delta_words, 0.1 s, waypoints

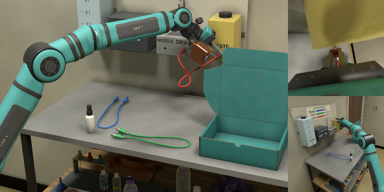R 285 557 1824, 72 68 11, 68 -67 -29, 15. Base. Camera 809, -1 37 93, 100 2 0

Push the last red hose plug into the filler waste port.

R right 8 away 15 tipaway 2 ccw 1 tipright 1 close 15
